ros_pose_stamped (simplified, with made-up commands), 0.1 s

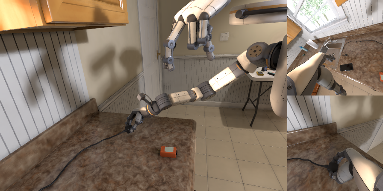R 558 -448 41, 62 -1 -78, -3 -100 0, 24, tips 15 26 124, 25 64 125, 7 65 125, -9 41 58, -21 40 53. L 527 -72 411, 0 0 -100, -100 0 0, 96, tips 15 12 123, 23 -106 124, 6 -106 125, -10 -40 66, -21 -39 60. Camera 773 196 478, -39 -84 -37, -89 45 -8
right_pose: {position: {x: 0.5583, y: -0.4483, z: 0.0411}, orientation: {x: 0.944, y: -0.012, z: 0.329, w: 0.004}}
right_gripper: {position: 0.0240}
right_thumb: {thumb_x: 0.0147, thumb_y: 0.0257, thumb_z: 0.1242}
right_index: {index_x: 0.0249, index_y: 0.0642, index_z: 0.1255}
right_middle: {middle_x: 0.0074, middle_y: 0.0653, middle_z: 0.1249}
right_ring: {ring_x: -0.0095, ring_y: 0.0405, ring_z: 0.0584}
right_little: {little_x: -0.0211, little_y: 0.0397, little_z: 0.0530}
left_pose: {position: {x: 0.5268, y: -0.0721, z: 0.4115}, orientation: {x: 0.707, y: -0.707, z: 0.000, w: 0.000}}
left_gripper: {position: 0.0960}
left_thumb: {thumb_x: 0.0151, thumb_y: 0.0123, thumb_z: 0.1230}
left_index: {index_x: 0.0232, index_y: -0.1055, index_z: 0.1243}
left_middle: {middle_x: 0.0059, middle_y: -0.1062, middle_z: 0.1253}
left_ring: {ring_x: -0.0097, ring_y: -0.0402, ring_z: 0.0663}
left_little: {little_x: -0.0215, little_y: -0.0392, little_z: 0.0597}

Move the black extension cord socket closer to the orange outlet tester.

right_pose: {position: {x: 0.5242, y: -0.4327, z: 0.0493}, orientation: {x: 0.944, y: -0.033, z: 0.329, w: 0.011}}
right_gripper: {position: 0.0095}
right_thumb: {thumb_x: 0.0180, thumb_y: 0.0552, thumb_z: 0.1135}
right_index: {index_x: 0.0219, index_y: 0.0482, index_z: 0.1201}
right_middle: {middle_x: 0.0061, middle_y: 0.0513, middle_z: 0.1190}
right_ring: {ring_x: -0.0100, ring_y: 0.0414, ring_z: 0.0568}
right_little: {little_x: -0.0207, little_y: 0.0395, little_z: 0.0530}
left_pose: {position: {x: 0.5266, y: -0.0720, z: 0.4116}, orientation: {x: 0.707, y: -0.707, z: 0.000, w: 0.001}}
left_thumb: {thumb_x: 0.0151, thumb_y: 0.0120, thumb_z: 0.1231}
left_index: {index_x: 0.0226, index_y: -0.1057, index_z: 0.1242}
left_middle: {middle_x: 0.0055, middle_y: -0.1062, middle_z: 0.1253}
left_ring: {ring_x: -0.0098, ring_y: -0.0402, ring_z: 0.0661}
left_little: {little_x: -0.0213, little_y: -0.0392, little_z: 0.0597}
